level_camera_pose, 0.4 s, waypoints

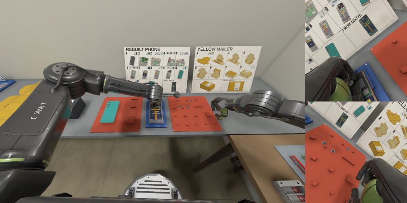R 319 425 316, 0 100 0, -1 0 100, 10, tips 17 30 106, 18 65 107, 6 43 75, -10 40 66, -21 39 59. L 26 478 431, 0 100 4, -1 4 -100, 6, tips 17 -32 106, 18 -62 107, 6 -44 74, -10 -40 66, -22 -39 60. Base. Camera 488, 0 73 69, 100 0 0
R580606329500600500499500600010t500500500i500500500m500500500r500500500l500500500 L506620358500600504499504400006t500500500i500500500m500500500r500500500l500500500 B500500500

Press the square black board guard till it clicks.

Rr500500499 L506620358500600504499504400007t501501501i499499501
